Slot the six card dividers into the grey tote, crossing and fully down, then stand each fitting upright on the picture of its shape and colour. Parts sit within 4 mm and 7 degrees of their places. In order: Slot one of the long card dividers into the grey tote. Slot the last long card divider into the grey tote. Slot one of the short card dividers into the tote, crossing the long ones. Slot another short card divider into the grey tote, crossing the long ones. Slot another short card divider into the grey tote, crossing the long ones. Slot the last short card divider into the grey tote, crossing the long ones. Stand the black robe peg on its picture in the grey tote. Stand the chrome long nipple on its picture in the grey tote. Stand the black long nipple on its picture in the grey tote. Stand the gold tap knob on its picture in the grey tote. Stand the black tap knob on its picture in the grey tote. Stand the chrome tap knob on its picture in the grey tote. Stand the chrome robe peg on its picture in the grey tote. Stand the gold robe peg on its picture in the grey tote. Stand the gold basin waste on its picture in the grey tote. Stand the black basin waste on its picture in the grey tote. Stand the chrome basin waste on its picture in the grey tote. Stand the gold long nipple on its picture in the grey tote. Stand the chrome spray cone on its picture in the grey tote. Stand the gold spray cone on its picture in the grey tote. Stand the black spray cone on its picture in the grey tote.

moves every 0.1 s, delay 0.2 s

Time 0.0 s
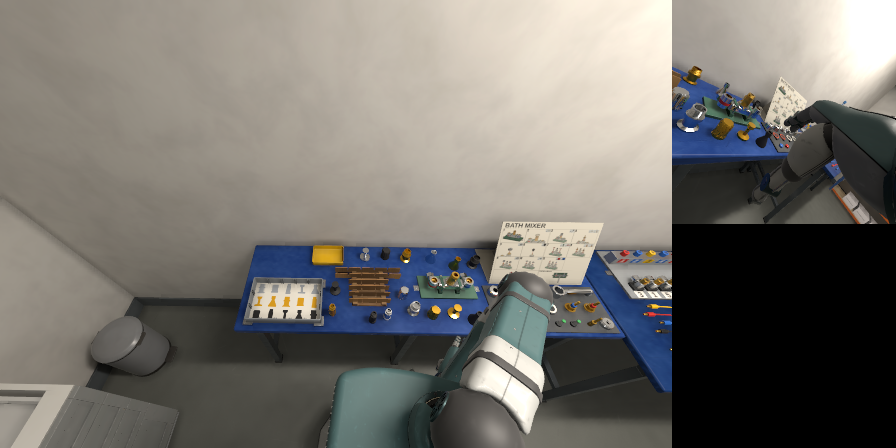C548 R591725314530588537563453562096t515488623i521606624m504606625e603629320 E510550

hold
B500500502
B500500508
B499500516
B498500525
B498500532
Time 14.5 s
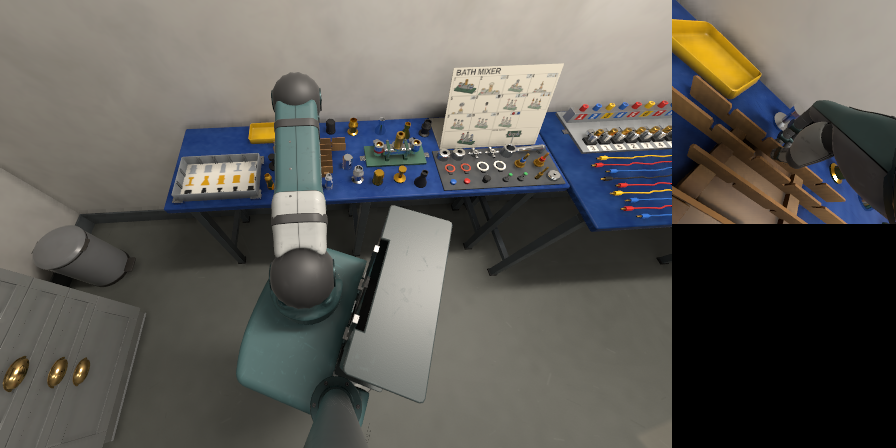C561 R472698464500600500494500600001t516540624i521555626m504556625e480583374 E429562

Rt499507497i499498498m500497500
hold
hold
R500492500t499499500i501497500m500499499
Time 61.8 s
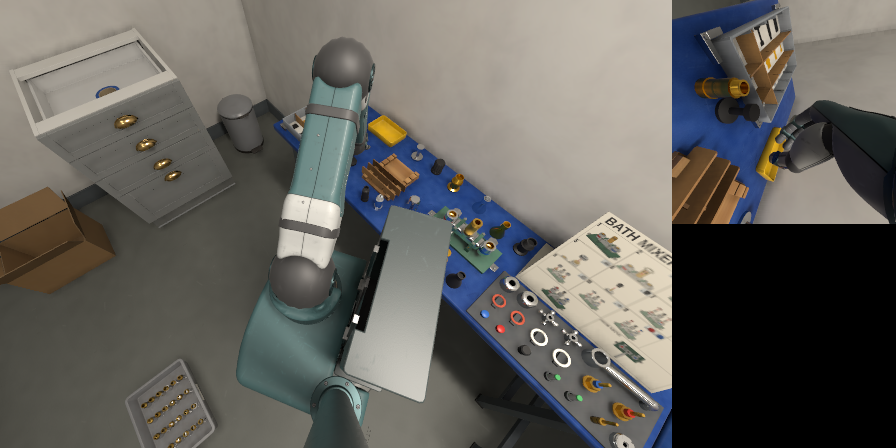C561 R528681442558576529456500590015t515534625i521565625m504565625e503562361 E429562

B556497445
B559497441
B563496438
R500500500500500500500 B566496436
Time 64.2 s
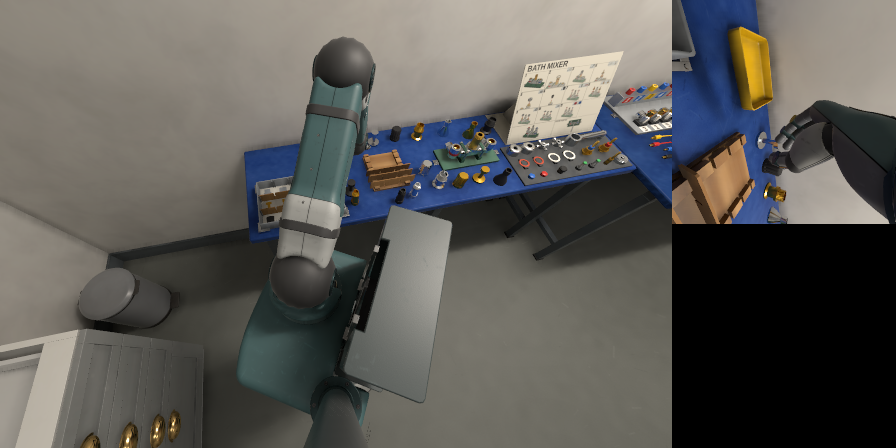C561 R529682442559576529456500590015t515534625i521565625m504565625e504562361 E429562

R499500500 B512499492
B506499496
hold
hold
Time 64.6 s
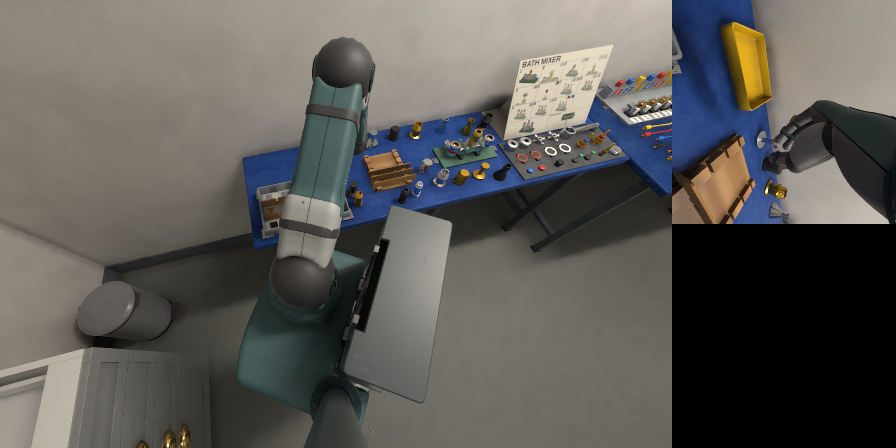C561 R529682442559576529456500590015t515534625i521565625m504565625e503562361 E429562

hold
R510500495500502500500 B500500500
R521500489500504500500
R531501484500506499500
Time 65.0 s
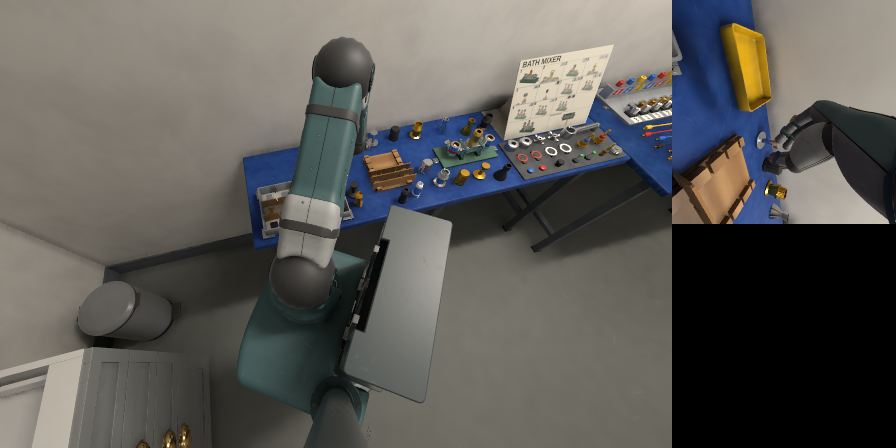C561 R529682442559576529456500590015t515534625i521565625m504565625e503562362 E429562

R537502481500507499500
R539504480500508499500
R537507481500507499500
R533512483500506499500
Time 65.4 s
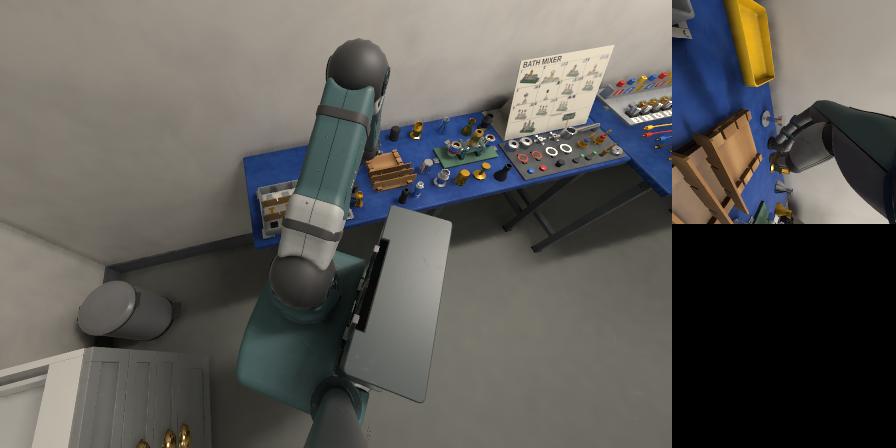C561 R542682434561575523464500593015t515534625i521565625m504565625e508561360 E429562

R528516486500505499500
R518517491500504500500
R508514496
R503508498
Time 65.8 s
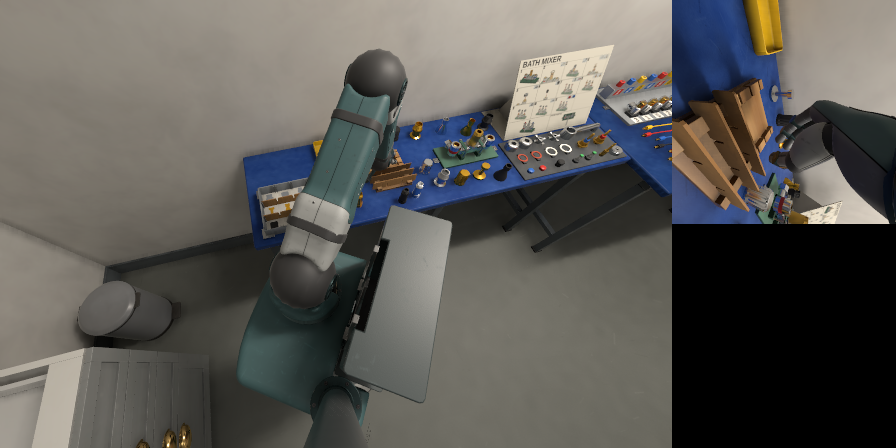C561 R555688428564575518473500596015t515534625i521565625m504565625e516564359 E429562

R501503499
hold
hold
R496504502499500502500
R493509503499501504500
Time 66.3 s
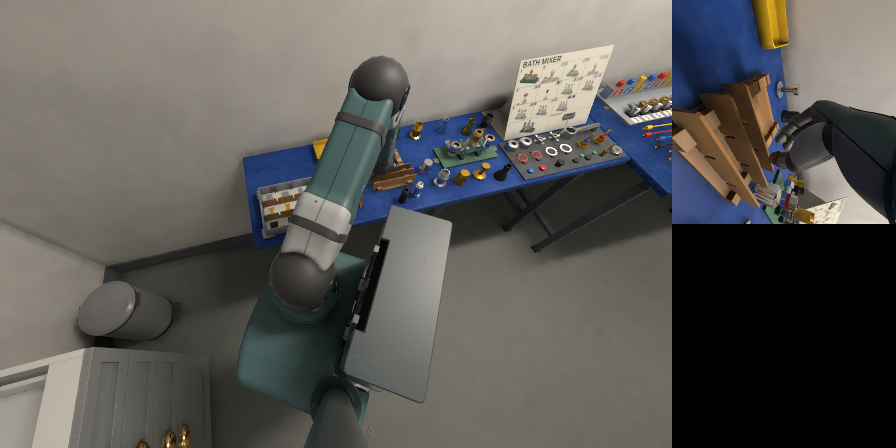C561 R556691427564575518474500596015t515534625i521565625m504565625e518568360 E429562

R494512502
R497514501500501502500
R499515500
R499513500500500500500
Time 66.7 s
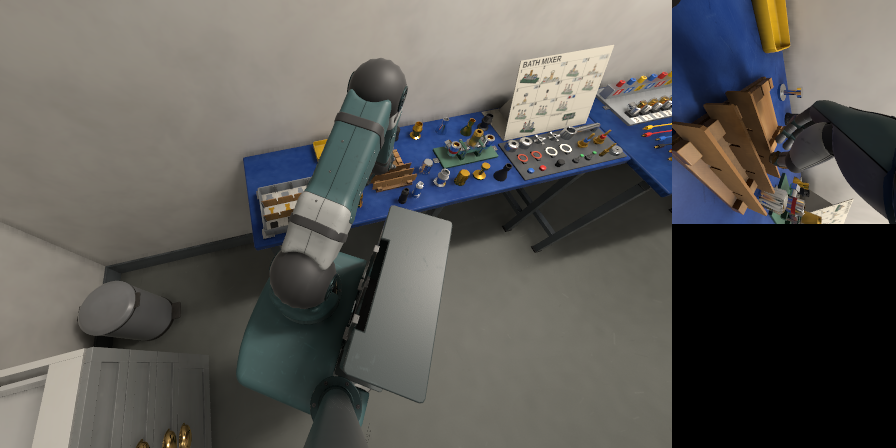C561 R554694428562577516474500597015t515534625i521565625m504565625e517570361 E429562

R499508500
hold
hold
Rt500507499i500493500m500492500
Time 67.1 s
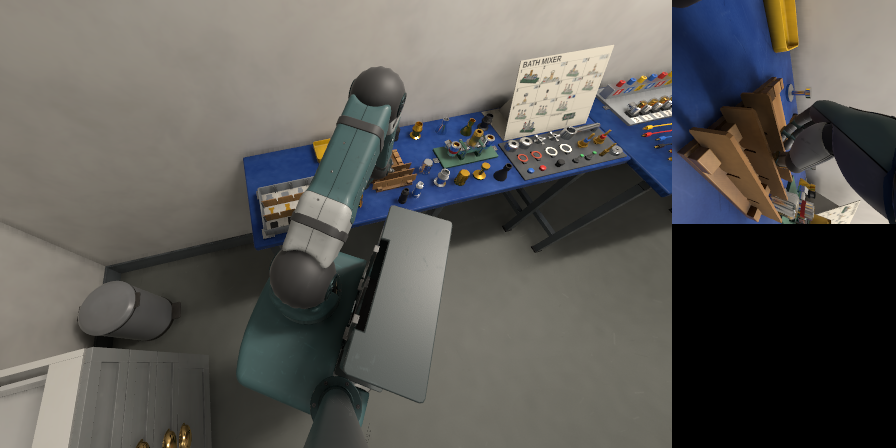C561 R554699428561578516475500597015t515534625i521565625m504565625e518574363 E429562

Ri500491500m500491500
Ri500491500
hold
Rt500502500m500498500
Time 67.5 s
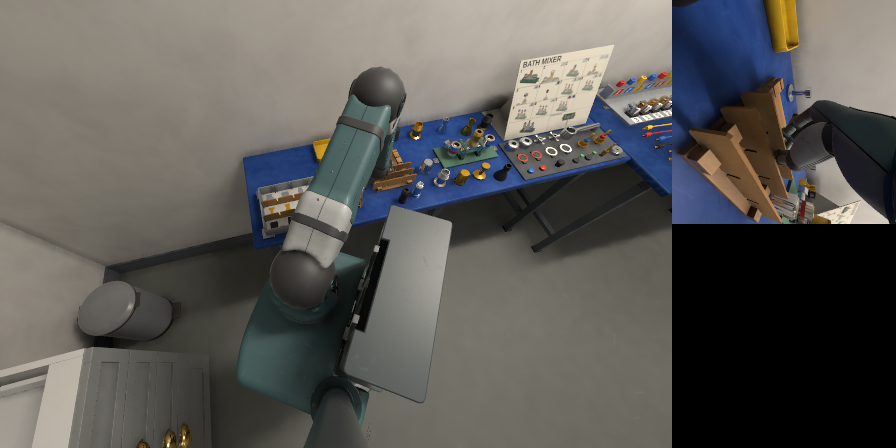C561 R554699428561578516475500597005t515539624i521559626m504559626e518574363 E429562

Rt500504499i500498499m501497499
Rt500505499i500497499
Rt500506498i500496499
Rt500507498
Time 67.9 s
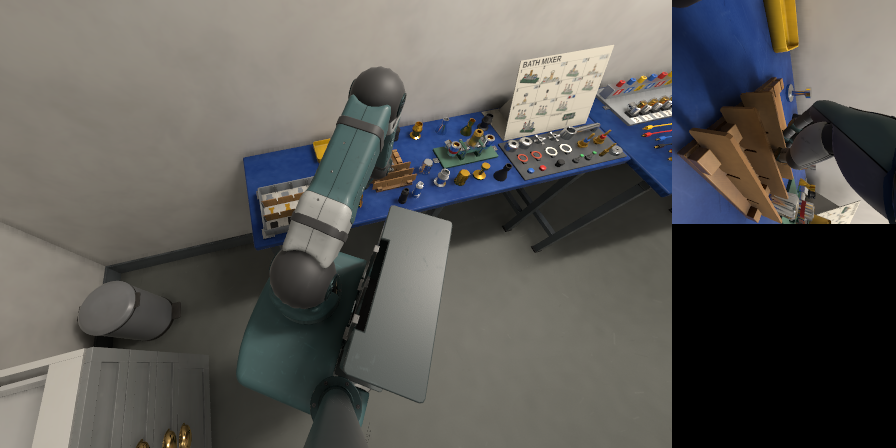C561 R554699428561578516475500597001t515540624i521555626m504556626e518574363 E429562

Rt501508497i500496499
Rt501508497m499497498
hold
R500499500
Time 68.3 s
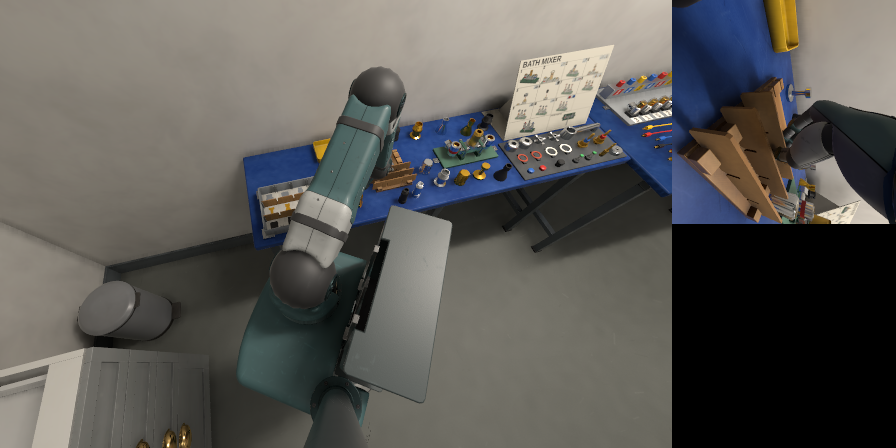C561 R554699428561578516475500597000t515541624i521555626m505556626e518574363 E429562

R500491500
R500483500
R499474500
R497468502500499500500
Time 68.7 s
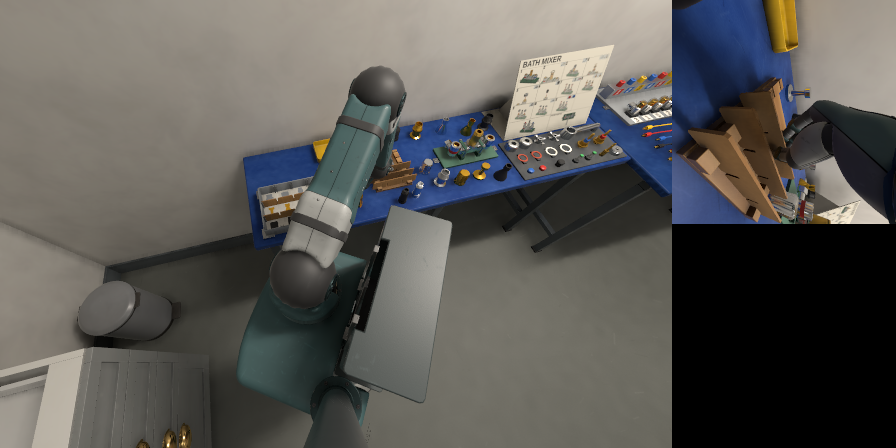C561 R553698428561578516475500597000t515541624i522555626m504556625e518573362 E429562

R490467509500497500500
R481469517500495500500
R473476524500494500500
R467484528500493500500
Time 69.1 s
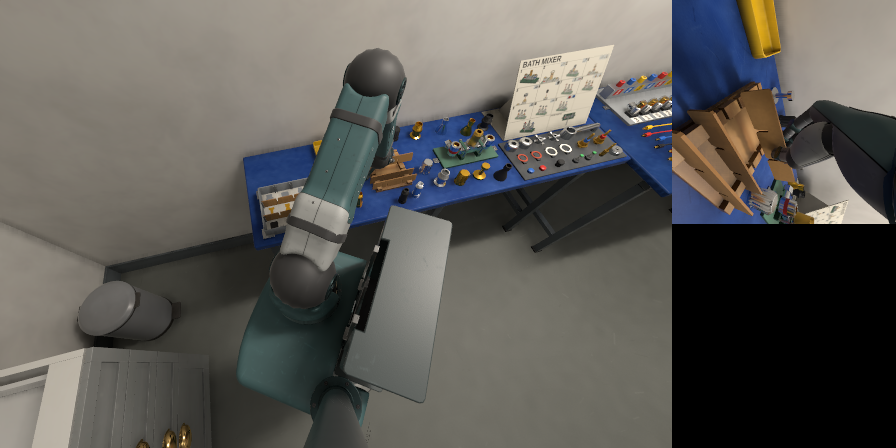C561 R552687429561577517474500596000t516541624i522555626m504555625e514563359 E429562

R466492529500492500500
R468496527500493500500
R475499522500495500500
R483500515500497500500
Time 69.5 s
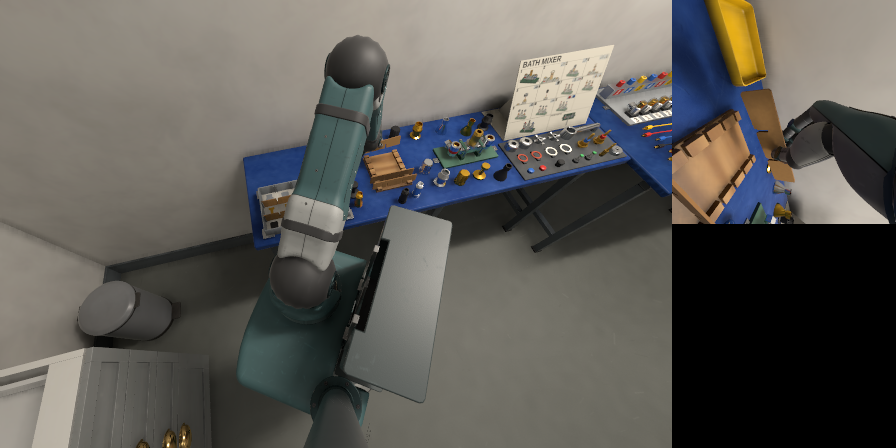C561 R539678441559577523463500593000t516541624i522555626m504555625e507560359 E429562

R490500507500498500500
hold
hold
hold
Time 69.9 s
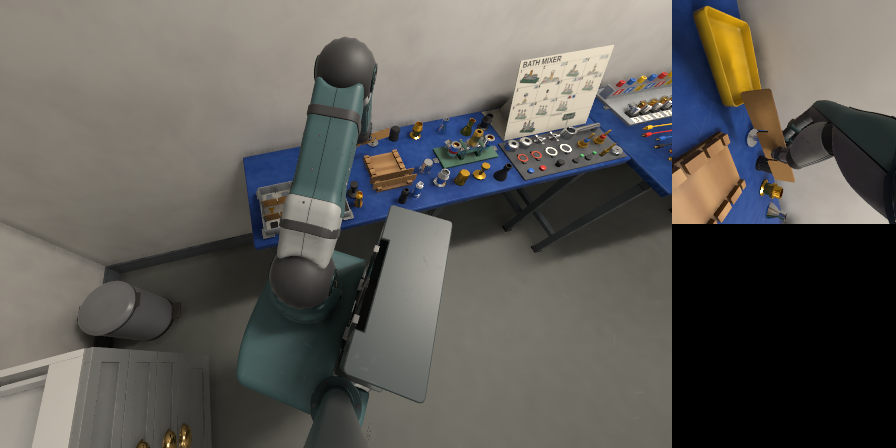C561 R532678448557578526458500591000t516541624i522555626m504555625e503561361 E429562

hold
B497500503
B492500507
B485500513
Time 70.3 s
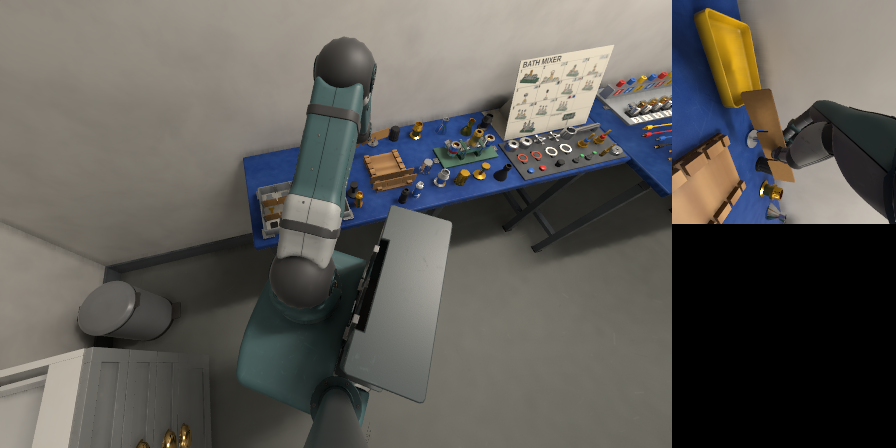C561 R531678448557578526458500591000t516541624i522555626m504555625e503561361 E429562

B479500517
B474500522
R500500500 B468499527
B463499532
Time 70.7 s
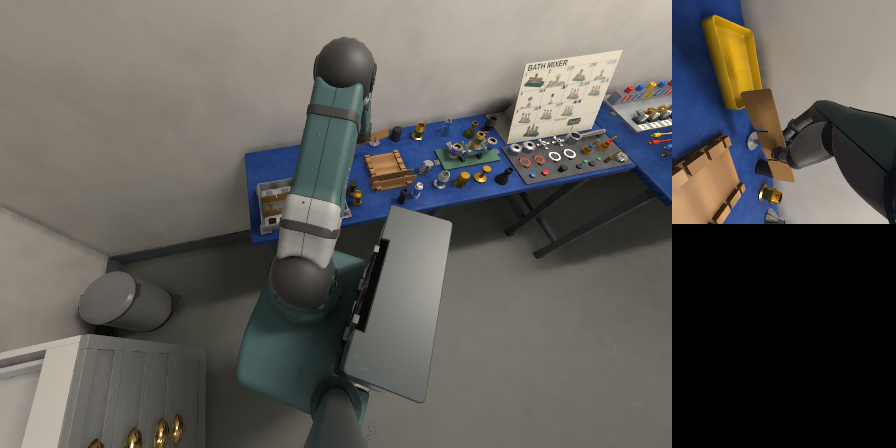C561 R531678448557577526458500591000t516541624i522555626m504555625e503561362 E429562

R500500500 B457499536
B452498541
B448498547
B444498549
